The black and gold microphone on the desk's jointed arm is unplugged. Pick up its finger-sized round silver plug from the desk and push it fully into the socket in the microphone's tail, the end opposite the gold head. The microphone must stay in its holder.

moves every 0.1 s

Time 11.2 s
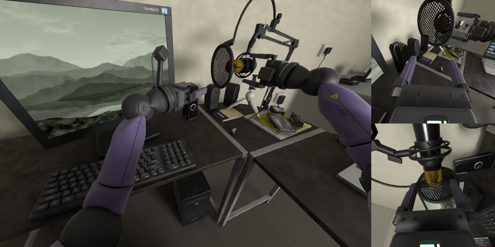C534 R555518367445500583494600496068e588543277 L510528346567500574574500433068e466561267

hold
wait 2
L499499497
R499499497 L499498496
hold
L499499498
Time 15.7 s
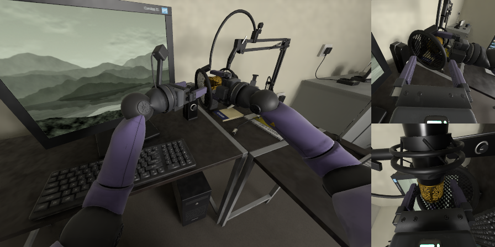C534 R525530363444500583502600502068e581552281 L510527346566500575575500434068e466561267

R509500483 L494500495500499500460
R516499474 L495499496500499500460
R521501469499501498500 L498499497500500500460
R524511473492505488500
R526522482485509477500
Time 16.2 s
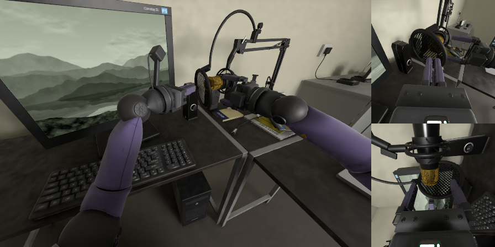C534 R533531353446504584505600499068e594545269 L508528345566501575575500434005e465562267

R528531494482510472500
R529537503480508471472
R529540509479507471500
R527540512478506472500
R524538515476505473500
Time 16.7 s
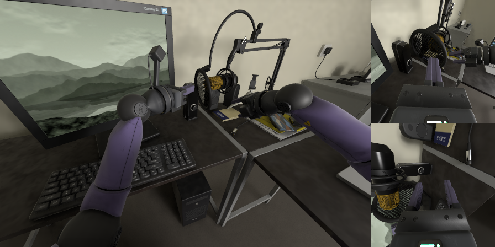C534 R551552355479559577554573459040e590545274 L508528345566501575575500434000e465562267

R521536518476504473500
R518535519475503474500
R516533518475502476500
R512526512480501481500
R507517506486500487500
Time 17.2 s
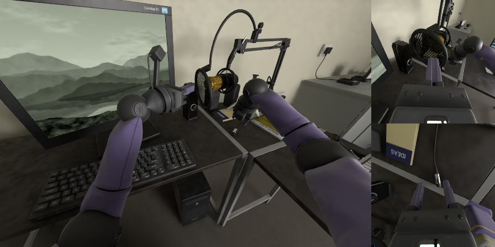C534 R561571365515589544573520435040e569545292 L508528345566501575575500434000e465562266

R504508501493500492500
hold
hold
hold
R498510499500498500496 L507500507
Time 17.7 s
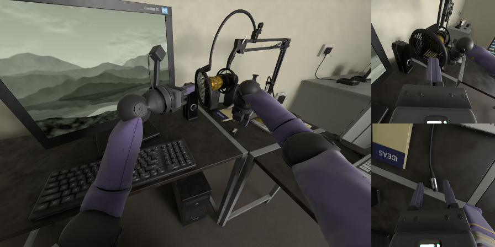C534 R562574366521590538574510434040e565544294 L508528345566501575575500434000e465563267

R498520501500496500500 L515501515501499499500
R499523501500495500500 L517502516
R498521500500495500500 L516501514e507479507
R498515499500497500500 L512501510e503481506
R499509498501498500500 L506501506e503486504
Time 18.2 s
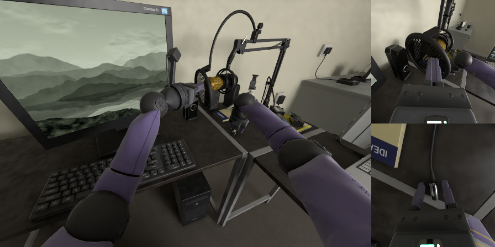C534 R561585368518590539579510440036e563548293 L516529353566500576576500434000e470555269

R499505498 L503500502e502490504
R499502498500499500464 L502499499e500493502
hold
hold
L500499498
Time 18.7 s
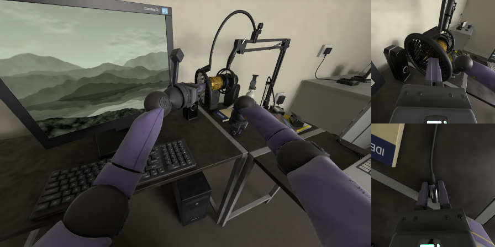C534 R561587368518590540580510441017e563549294 L518529355565500576576500435000e470552270

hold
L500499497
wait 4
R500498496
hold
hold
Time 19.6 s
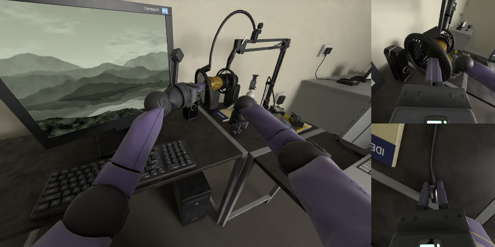C534 R561587368517590540580510441016e564549293 L518529356565499576576500435000e470552270

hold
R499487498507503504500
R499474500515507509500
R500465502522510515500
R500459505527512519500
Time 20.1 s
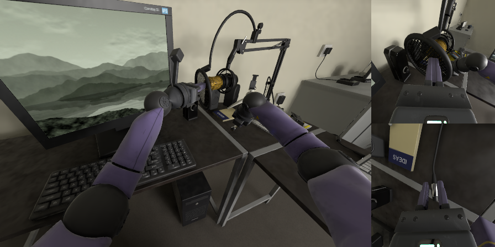C534 R561575369509579560569539439018e573550289 L518529356565500576576500435000e470552270

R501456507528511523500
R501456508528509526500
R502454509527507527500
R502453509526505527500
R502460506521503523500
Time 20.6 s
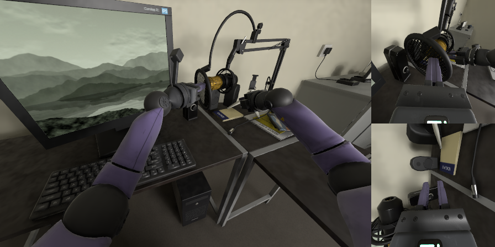C534 R562551375490541591529588463017e583551281 L518529356565500576576500435000e470552270

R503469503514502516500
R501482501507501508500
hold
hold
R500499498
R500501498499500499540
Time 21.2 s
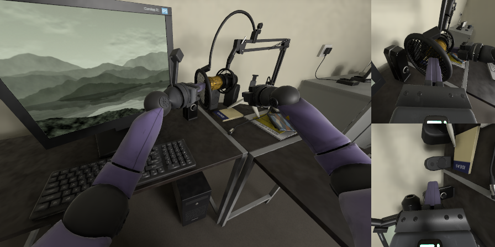C534 R563545376487532594519594471000e583551280 L518529356565499576576500435000e470552270

R498509496495500494500
R495518493489500488500
R494525491481498482500
R494530488475497477500
R493530486472495476500
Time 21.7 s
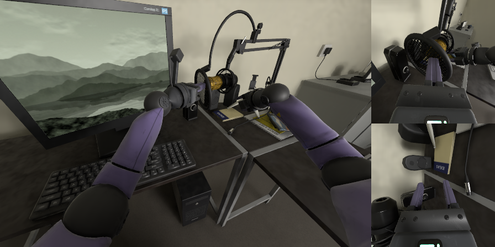C534 R561557373497558581543574448040e580549284 L518529356565500576576500435000e470552270

R492528485470493477500
R491527485469491479500
R493526486470490481500
R496521490476492486500
R498515494483494492500
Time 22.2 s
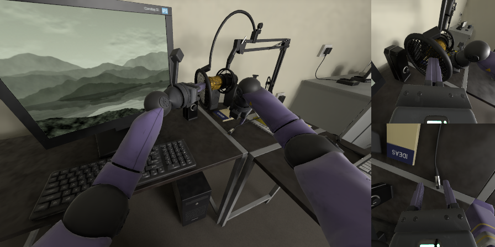C534 R558572367516590541571518432040e564544294 L518529356565499576576500435000e470552270

R500507496492497496500
hold
R499499497500500500500
hold
hold
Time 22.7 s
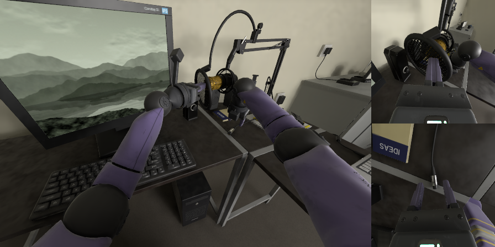C534 R557574366518592534574510434040e561542296 L518529356565500576576500435000e470552270

R500511498500500499496
R500522500499500498500
R500524501498500498500
R500522500498499498500
R500517499
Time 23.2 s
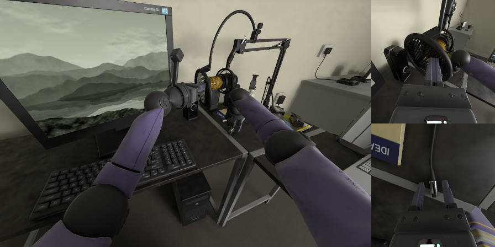C534 R558584368520593532575506434036e556544297 L518529356565499576576500435000e470552270

R499510498500500499500
R499505497500500499500
R499502496500500500464
hold
hold
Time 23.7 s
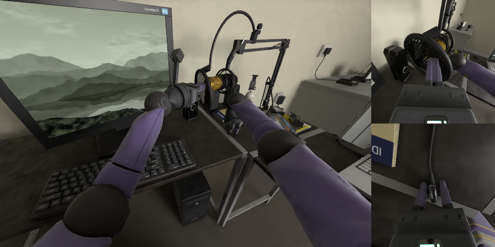C534 R558588369521593531575505434020e553544298 L518529356565500576576500435000e470552271

hold
R499501497
hold
hold
R498492499506502503500
R498481500513504507500
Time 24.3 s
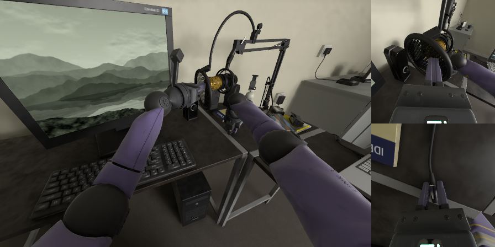C534 R558587369521592532574506433016e555545297 L518529356565500576576500435000e470552271

R500471501520506511500
R501465502524507515500
R501463504525507518500
R503463506525507519500
R504463506525506520500
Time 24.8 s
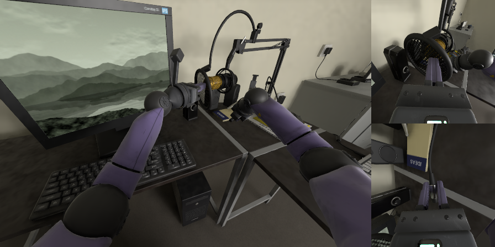C534 R558569372503573568556556438016e574549288 L518529356565500576576500435000e470552270

R505462505524504521500
R505460505523502522500
R506460504522502522500
R506466502517501518500
R505475501511500512500
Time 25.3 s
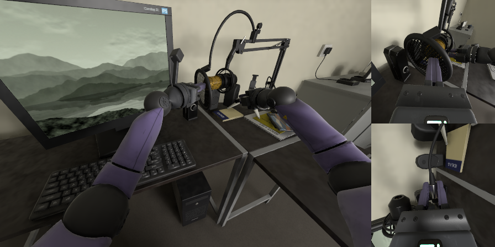C534 R561549376484538591523591466016e583550281 L518529356565500576576500435000e470552270

R502486500506500506500
R500495499
hold
R499499497500500500500
hold
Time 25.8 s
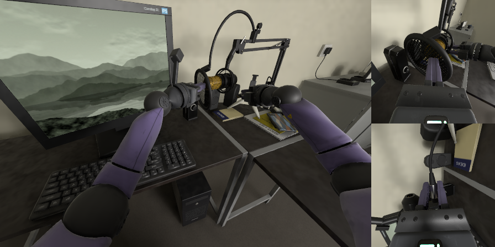C534 R562545376482532593518594471016e583550280 L518529356565500576576500435000e470552270

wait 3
R499500499
hold
hold
R499499498
hold
hold
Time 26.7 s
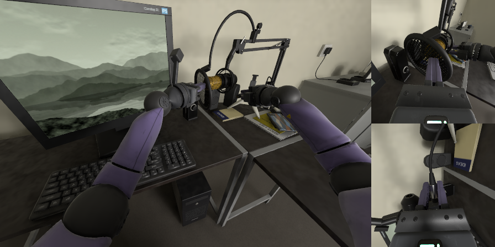C534 R562546376482532593518594471016e583550281 L518529356565500576576500435000e470552270

R505490509
R508481520500500501500
R502476520500501501500
R495476515
R491479509
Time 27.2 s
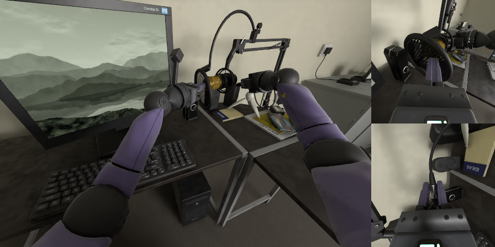C534 R563536386482533593516594470016e574544289 L518529356565500576576500435000e470552270

R490484504
R491489500500501501500
R493494497
hold
R498498497
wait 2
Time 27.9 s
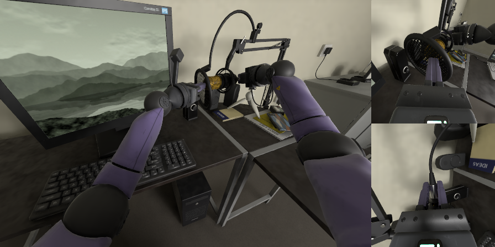C534 R559532387483533593515594469016e570541292 L518529356565500576576500435000e470552270

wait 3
R500499496
hold
hold
R499499498
hold
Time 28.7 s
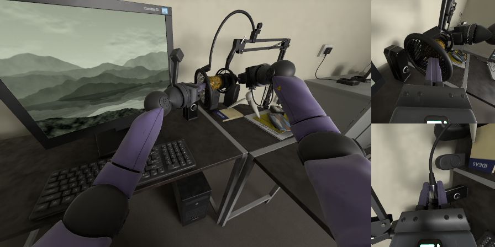C534 R560532387483533593515594469016e570541292 L518529356565500576576500435000e470552270

R498499497
R497498496500499501500
R497498496
R497499496
R496499495
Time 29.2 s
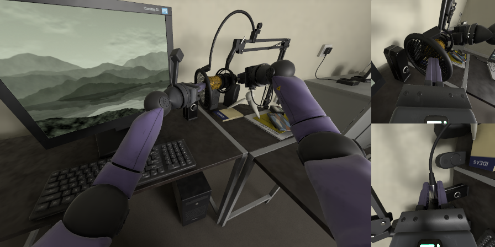C534 R558532386482533593515594469016e570542292 L518529356565500576576500435000e470552270

R496499495
R496499495
R495499495
R495499495
hold
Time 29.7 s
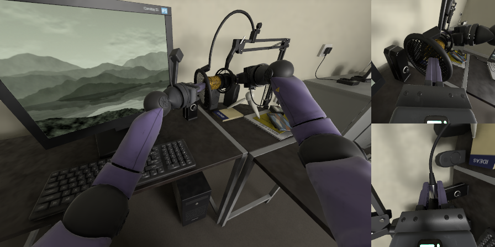C534 R557532385482533593515594469016e571542291 L517529355565500576576500435000e470552270

hold
R497499497
hold
R496499496
R495499496
R495499495
R495499495500499500500
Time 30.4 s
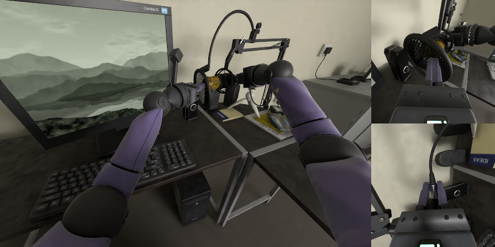C534 R556532385482533593515594469016e571543291 L517529355565500576576500435000e469552270

R495498496
R495498495
R495498495
R495499496
R494499496
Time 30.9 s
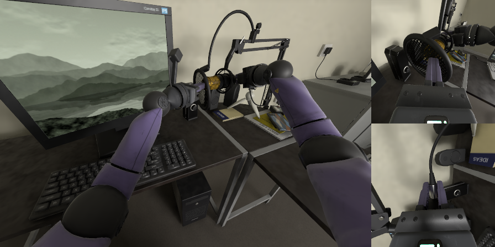C534 R556532384482533593515594469016e571543291 L517529355565499576576500435000e469553270

hold
R494498495
hold
hold
R495499496
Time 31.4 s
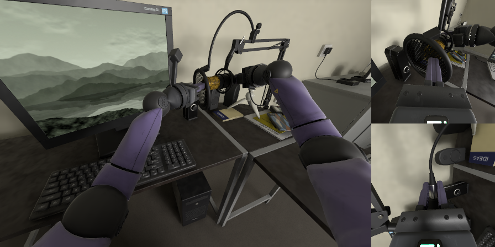C534 R555532384482533593515594469016e572543291 L517529355565499576576500435000e469553270

hold
R495498496
R495498496
hold
hold
R497498497
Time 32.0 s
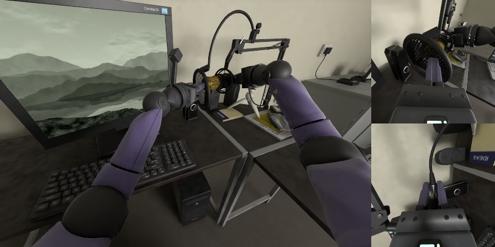C534 R555532384483533593515594469016e572544291 L517529355565499576576500435000e469553270

R499499498
R501499499
R502499499
R501499499
hold
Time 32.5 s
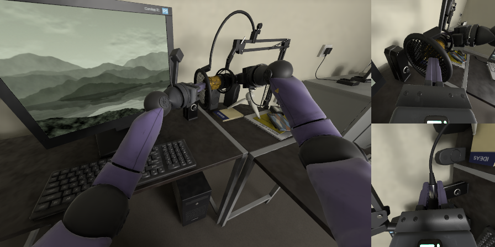C534 R556532384481533593515594469016e572543291 L518529356565499576576500435000e470552270

hold
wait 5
R500499499
R500499499500500500524
hold
hold
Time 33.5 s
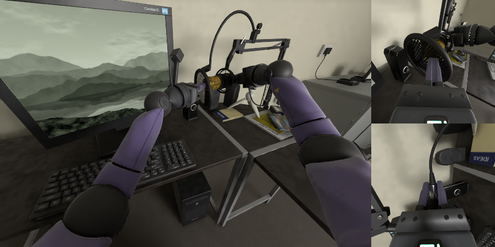C534 R556532385481533592515594469022e571543291 L518529356565499576576500435000e470552270

hold
hold
hold
R499499496 L499499496
R500497491 L494499490
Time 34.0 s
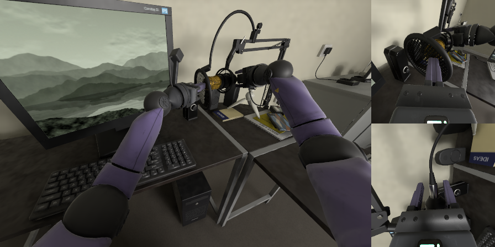C534 R556532384481533592515594469040e571543291 L517529355565500576576500435000e470552270

R502494483 L488499483
R504489473 L480498475
R503488465501499501528 L477498471500500500500
R487492457507492507500 L485499480
R468497452513484512500 L495499492
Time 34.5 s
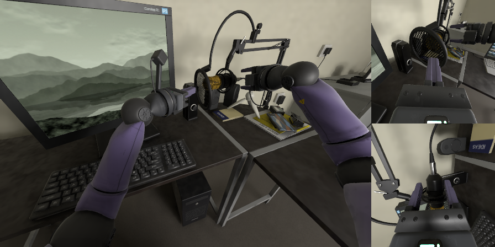C534 R553528366472524593510597478053e584546281 L509529345565500576576500435000e463563266

R454502454513481514500
R448504460512481513500
R455503475509484511500e499515496
R467501490506489508500e491514506
R482499496504494504500e492510506
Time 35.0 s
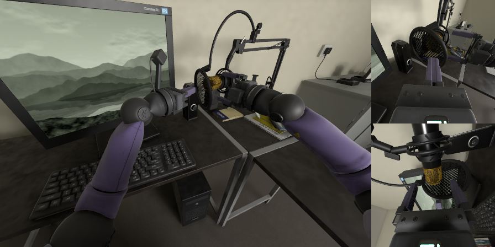C534 R531529353446501584494600496068e589553273 L509529345565500576576500435000e462563267

hold
hold
L499499498
R499500500
R494499509499500501500
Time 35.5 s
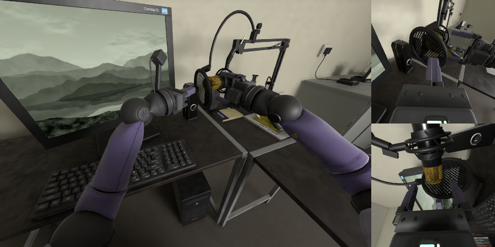C534 R530529354445500583494600496068e588554274 L509529345565500576576500435000e462563267

R487498517499500502500
R484498519499500502500
R486498518498500502500
R489498512
R493498506500500501490
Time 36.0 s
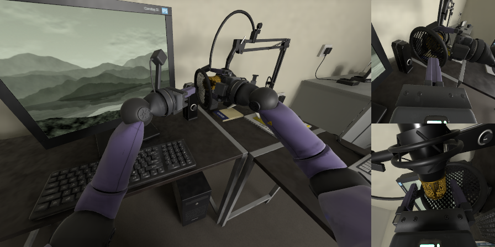C534 R524529364445500583491599493068e578556283 L509529345565500576576500435000e462563266

R497498502499500502500
R499497500498500503460
R500497499499500502460
R500498498500500501460
R500498498500501500490
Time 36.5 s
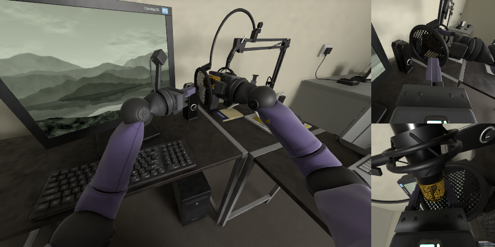C534 R523528364444500583488599491046e577556284 L509529345565500576576500435000e462563266

R500498498500501500490
R500498498501500500490
hold
hold
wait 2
R507495502500500501500
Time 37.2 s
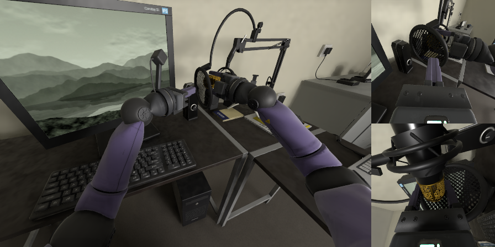C534 R523528364445500583488599492046e577556284 L509529345565500576576500435000e463563266

R515491507
R525487514
R534484519
R538482521
R536483520
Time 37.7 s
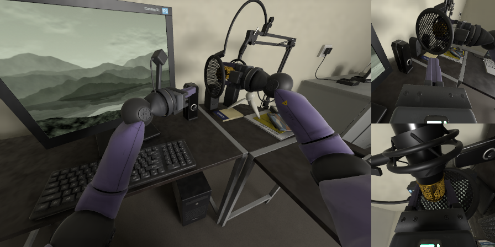C534 R538522373444501583489599492046e577549286 L509529345565500576576500435000e463563266

R528486514501501500500
R519490509502501499500
R509494503
R502497499
hold
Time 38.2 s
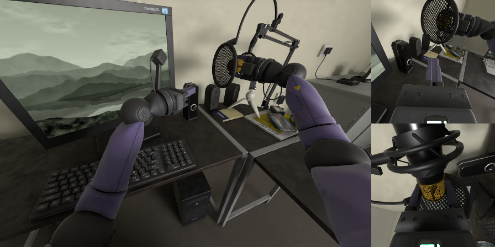C534 R546518379444500583490599493045e574544289 L509529345565500576576500435000e462563266

hold
R499499497500500500500
hold
hold
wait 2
R499499498500500500523
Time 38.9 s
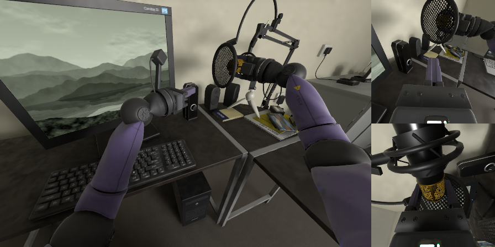C534 R546518379444500583490599493045e574544289 L509529345565500576576500435000e462563266

hold
hold
L500499498
hold
hold
R501499494501500499500
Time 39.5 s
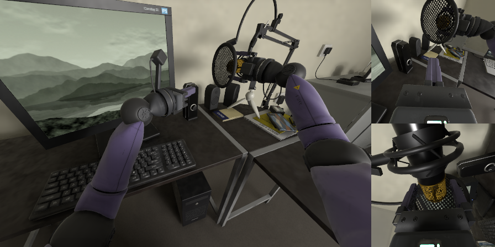C534 R546518379444500583490599493068e573544289 L509529345565500576576500435000e462563266

R505500488502500497500
R511501482502501497500
R516500475
R517499471
R516499472
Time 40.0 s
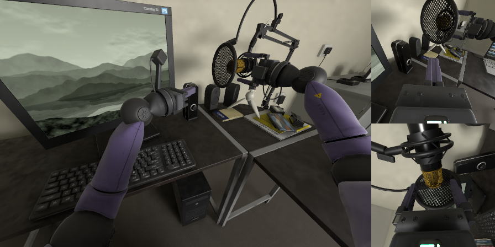C534 R553519369445500583493600495068e584547281 L509529345565500576576500435000e462563266

R513499478
R509499484
R504498490
R501499494
R500499497
